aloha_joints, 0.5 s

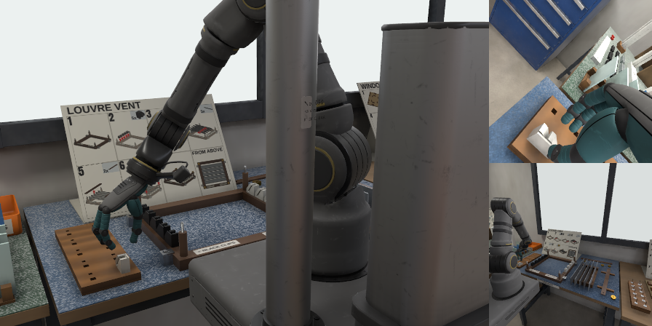R joints -26 15 2 128 63 36 -115, 325 249 72, 0 0 -100, 0 100 0, 27, tips 13 19 104, 18 59 105, 3 60 105. Torso joints 522. Base. Camera -446 440 421, 83 -49 -26, -51 -86 -1
[-0.445, 0.253, 0.029, 2.240, 1.099, 0.637, -2.013, 0.34, 0.013, 0.019, 0.104, 0.018, 0.059, 0.105, 0.003, 0.060, 0.105, 0.522, 0.000, 0.000, 0.000]

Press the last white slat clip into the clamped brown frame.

[-0.446, 0.269, 0.040, 2.241, 1.128, 0.622, -2.039, 0.34, 0.013, 0.020, 0.104, 0.018, 0.059, 0.105, 0.003, 0.060, 0.105, 0.522, 0.000, 0.000, 0.000]
